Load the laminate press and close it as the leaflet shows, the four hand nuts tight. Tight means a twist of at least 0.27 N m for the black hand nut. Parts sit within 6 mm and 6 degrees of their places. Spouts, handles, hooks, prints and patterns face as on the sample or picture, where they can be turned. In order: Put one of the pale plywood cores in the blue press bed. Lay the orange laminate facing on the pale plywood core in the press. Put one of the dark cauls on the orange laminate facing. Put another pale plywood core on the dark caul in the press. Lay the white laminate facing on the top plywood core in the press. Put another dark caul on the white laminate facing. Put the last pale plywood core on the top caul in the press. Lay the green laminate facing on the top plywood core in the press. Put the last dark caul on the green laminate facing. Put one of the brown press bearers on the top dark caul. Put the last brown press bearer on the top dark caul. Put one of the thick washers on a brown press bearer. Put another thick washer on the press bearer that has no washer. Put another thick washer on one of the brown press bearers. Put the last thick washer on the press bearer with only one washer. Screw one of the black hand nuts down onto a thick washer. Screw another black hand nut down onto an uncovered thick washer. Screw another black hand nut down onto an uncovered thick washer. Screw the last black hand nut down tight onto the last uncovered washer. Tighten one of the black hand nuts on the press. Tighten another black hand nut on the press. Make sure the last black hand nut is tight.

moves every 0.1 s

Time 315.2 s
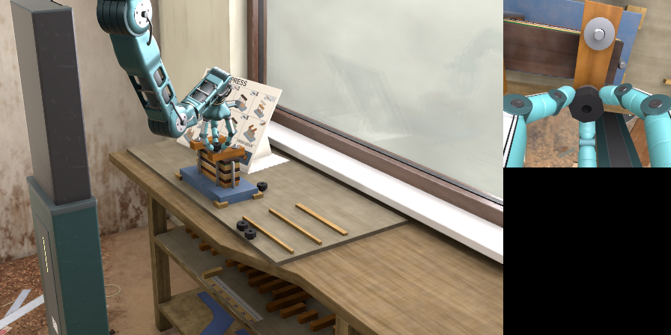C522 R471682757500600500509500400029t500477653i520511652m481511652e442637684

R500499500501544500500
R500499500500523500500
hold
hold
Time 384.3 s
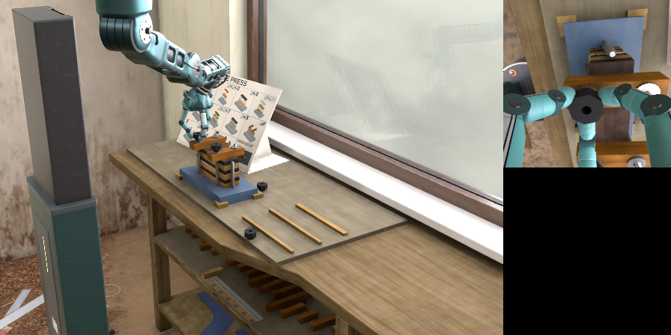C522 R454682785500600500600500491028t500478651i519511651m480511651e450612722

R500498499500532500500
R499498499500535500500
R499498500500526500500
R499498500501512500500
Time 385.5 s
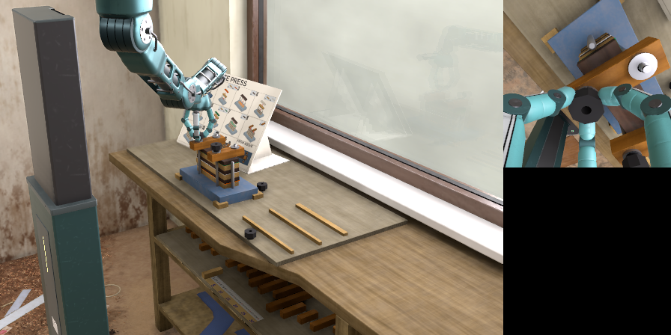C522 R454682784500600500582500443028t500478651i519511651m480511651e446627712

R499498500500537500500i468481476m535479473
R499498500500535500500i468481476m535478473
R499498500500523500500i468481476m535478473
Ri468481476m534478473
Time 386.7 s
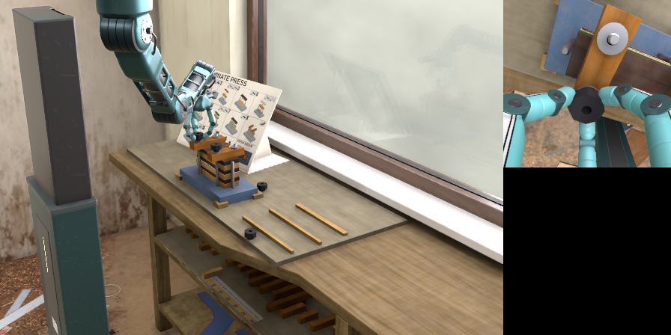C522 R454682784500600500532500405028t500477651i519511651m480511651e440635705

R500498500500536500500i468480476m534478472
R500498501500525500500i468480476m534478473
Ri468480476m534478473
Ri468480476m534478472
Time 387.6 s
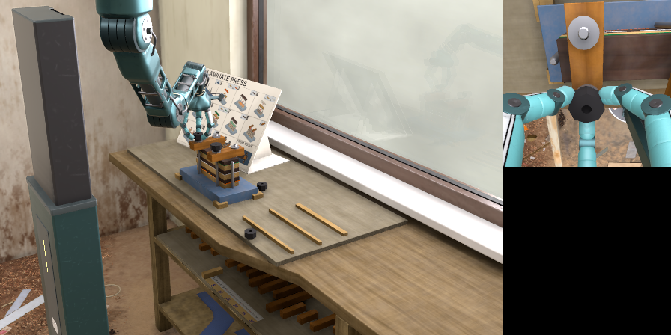C522 R454682784499600500498500400030t500476652i520512652m480512652e437637704

R500499501499501499500t500499500i501501500m499501500
R500500500499498500500t500498500i501501499m499501499
R500500500500495500500t500495500i503502499m496502499
R501500499500479500500t500493500i506503500m494504500
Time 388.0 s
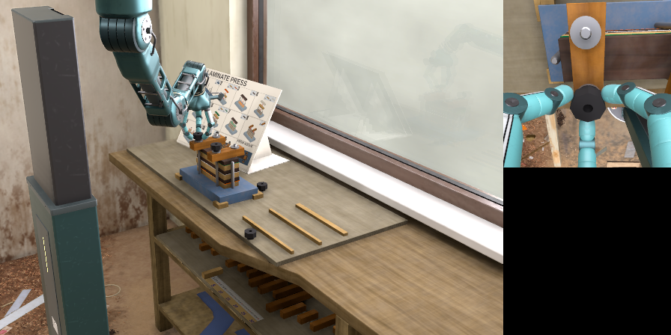C522 R454682785500600500501500400036t500473652i523513652m477513652e438637704

R501501499500460500500i507504500
R501500500500450500500i504503501
R501500500500448500500t500498501
R501500500500448500500
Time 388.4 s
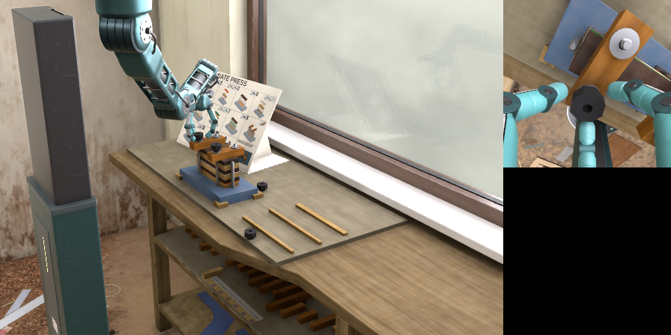C522 R454682784500600500562499421048t500468652i529517652m472516652e443631709

R500500500500448500500t500501500i499499500m501499500
R500499501500454501500t500508500i494496500m506496500
R500499501500462501500t500513500i490494500m510494500
R501500500500467500500i490494500
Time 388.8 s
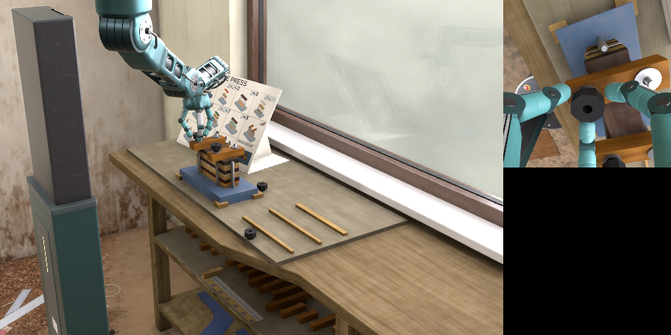C522 R454682785500600500597500477038t500474653i524514653m477514652e449617719

R500500500500477500500t500506498i492496498m507496498
R500500500500489500500t500514492i482490490m519489490
R501500500t500523486i470483479m530483479
hold
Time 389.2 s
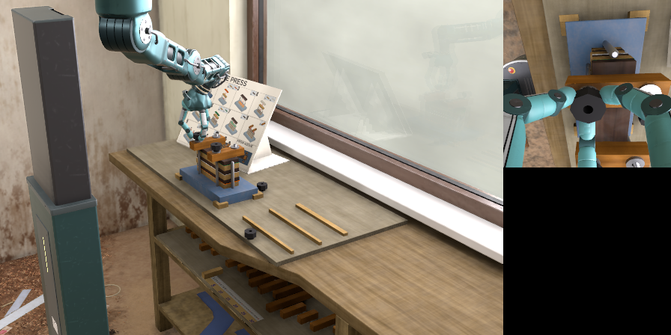C522 R454682784500600499600500498029t500478651i521512652m480512652e450608724

R501499501500501500500t500525485i467481476m532481476
R501499501501510500500t500527484i465480473m534480474
R501498501501522500500
R501498500500531500500i465480473m535480474
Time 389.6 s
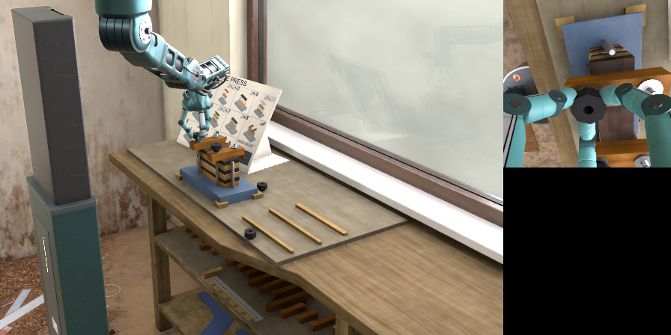C522 R454682784500600500599500484028t500479651i520512652m481511651e449616720

R501498501500535500500
R501498501500530500500
R502498501501517500500
hold
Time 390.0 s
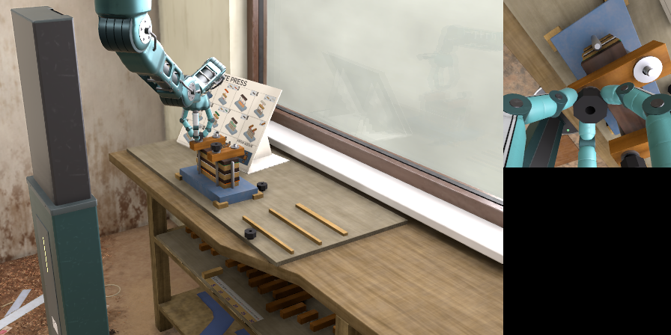C522 R453682785500600500587500451028t500480650i521512652m480511651e446625714

Rt500525485i464479472m535481473
hold
Rt500513494i480489489m520489489
Rt500500501i500500501m501500500
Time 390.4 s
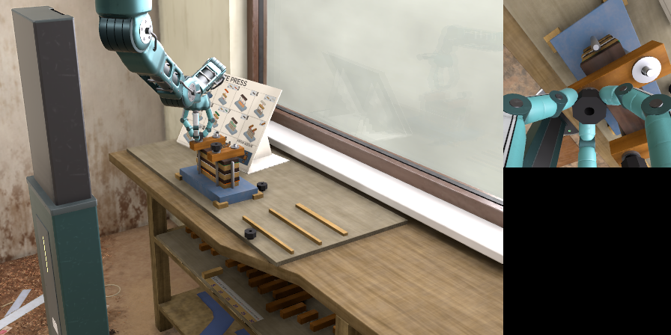C522 R453682785500600500587500450028t500480650i520512652m480512651e446625714

Rt500499500i501500500m500500501
R502499498t500498500i502501500m499500500
Rt500499499
Rt500499499i502501499m498501499
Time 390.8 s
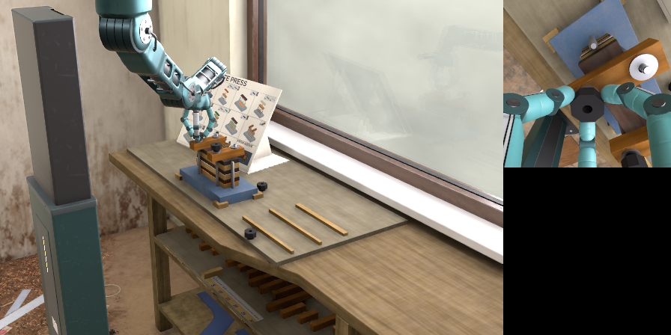C522 R454682785500600500586500448034t500475652i523513652m478513652e447625713

Rt500494500i506503500m494503500
Rt500491500
Rt500492501m495503501
Rt500496501
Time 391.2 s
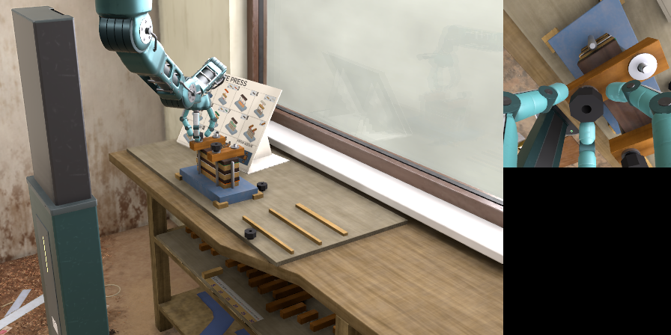C522 R454682784500600500585500448047t500468651i528516652m473516652e446626713

hold
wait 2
R500499500
R500496500
R500491500
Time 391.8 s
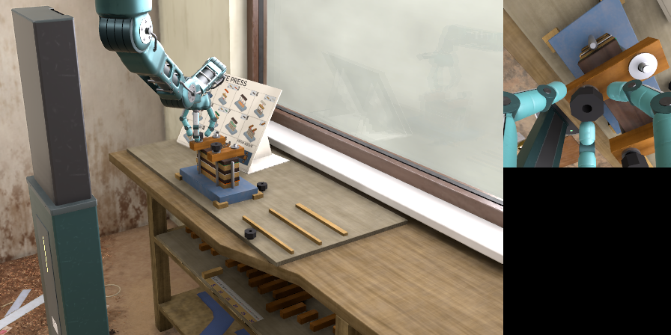C522 R454681784500600500585500448049t500467652i528516652m472516652e446626713

R500485500
R500479500
R512480497500496500500t500501500i499500500m501499500
R533488493500488499500t500506499i493496498m508496498
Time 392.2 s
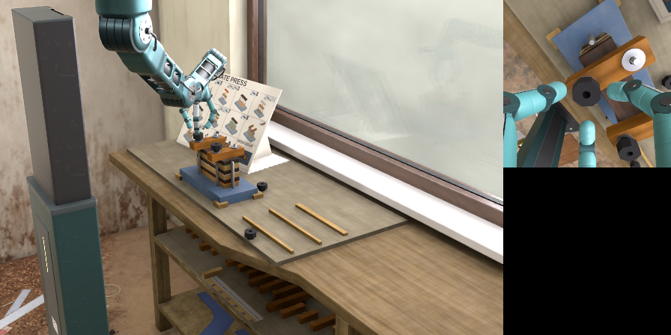C522 R455674784500600501587500450049t500467652i528516652m472516652e448624714

R549497489502481499500t500502500i499499500m502499500
R555501486504478498500t500504499i495497499m506497498
R552503484509479494500t500499501i502501501m497501501
R544503483515480489500
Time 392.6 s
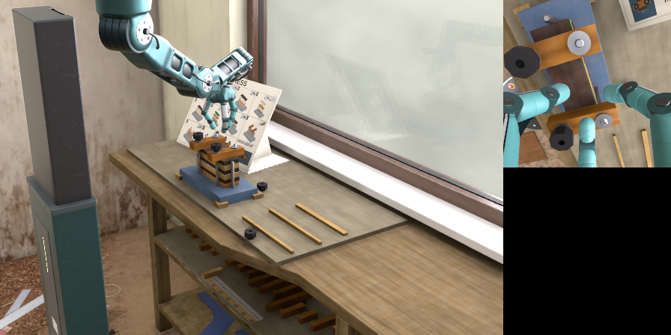C522 R477674779503600508597499477040t500471652i524514651m477513651e459619713

R537504481519481485500
R534504481519482481500
R533505481518484478500
R531505480516484477500
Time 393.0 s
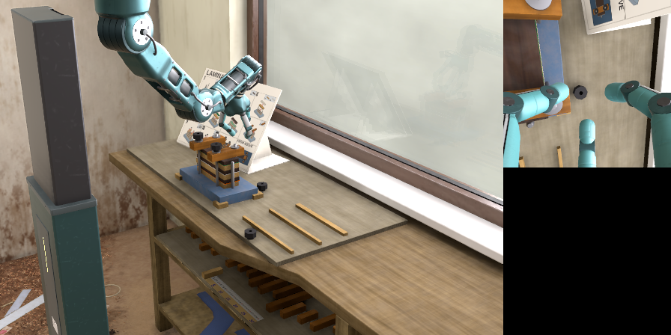C522 R493675772522590538597476500044t500469653i526515652m474515652e459633698

R531506478510483476500
R534507473502482475500
R534508469495481475500
R530509466490480476500
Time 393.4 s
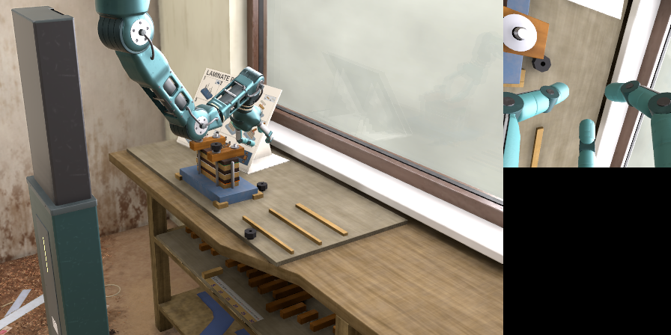C522 R508678761539576551580444522044t500469653i526515652m474515653e456641688

R525509463486480478500
R520509460483481480500
R515511457481481481500
R509512454481480482500
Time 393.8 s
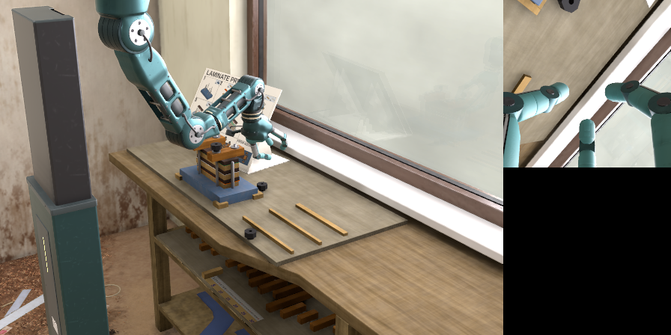C522 R517682744547574547549433556045t500469653i526515652m474515653e453645681

R503512452480480483500
R497513450479480484500
R493515449478481487500
R489515450478481491500
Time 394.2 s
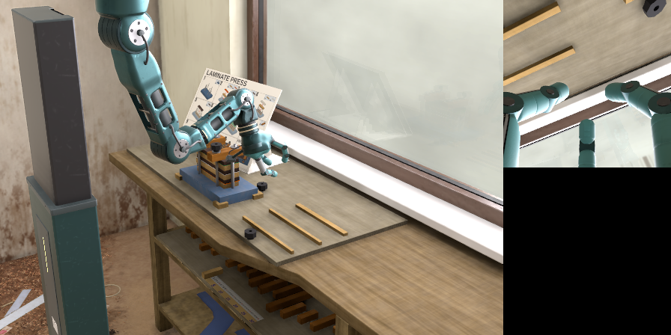C522 R516687722551576539515447584045t500469653i526515652m474515653e443651670

R485515451477481495500
R481516452477482499500
R480518454478482504500
R479520455478483509500
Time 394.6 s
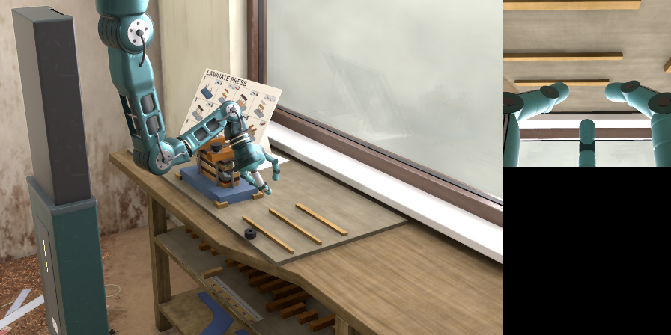C522 R509694701543586526488477597045t500469653i526515652m474515653e434655660

R479522458479483514500
R480523463481484519500
R484522472484488520500
R490520482488492519500
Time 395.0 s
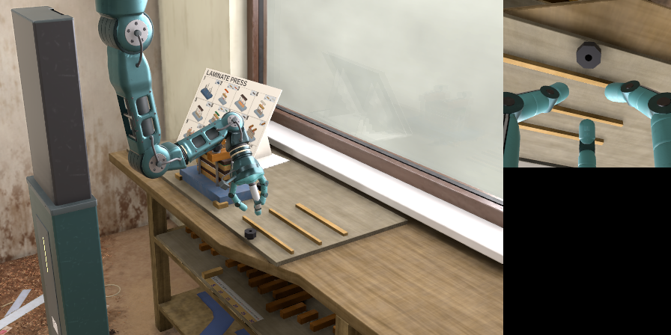C522 R500704685516598508469498595045t500469653i526515652m474515653e433655658

R494516490492495515500
R497513496495498510500
R498509498498499505500
R500504499
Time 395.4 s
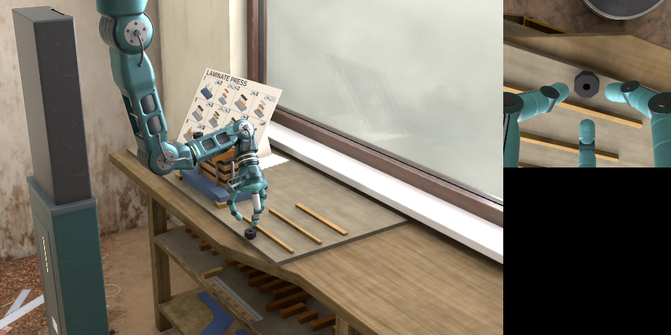C522 R498710682500600500465500594045t500469653i526515652m474515653e437654661

hold
R500500500
hold
hold
R500511501
